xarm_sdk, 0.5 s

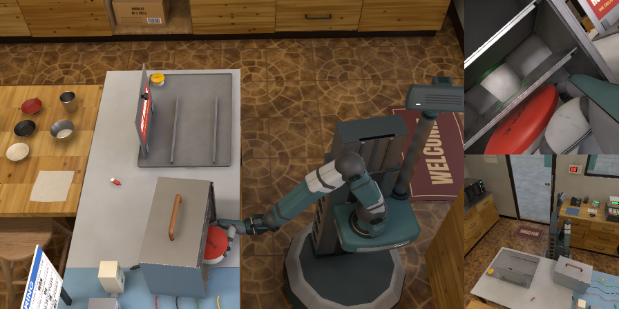R 132 -612 54, 65 -75 -12, -76 -65 -1, 96, tips 14 -19 119, 20 106 123, 3 102 126. Base. Camera 1038 -615 1775, -60 6 -80, 15 99 -3
arm.set_servo_cartesian([131.6, -612.4, 53.9, -177.5, -83.4, -51.9])
arm.set_gripper_position(850)
arm.move_thumb(14.1, -19.4, 119.3)
arm.move_index(20.3, 105.9, 123.4)
arm.move_middle(3.4, 102.4, 125.9)
base.move(0.0, 0.0, 0.0)

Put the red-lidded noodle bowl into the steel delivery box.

arm.set_servo_cartesian([123.4, -683.1, 54.1, -175.8, -83.7, -54.6])
arm.set_gripper_position(830)
arm.move_thumb(14.8, -6.4, 122.4)
arm.move_index(20.0, 86.6, 128.1)
arm.move_middle(5.6, 83.3, 125.9)
base.move(-0.1, 0.0, 0.0)
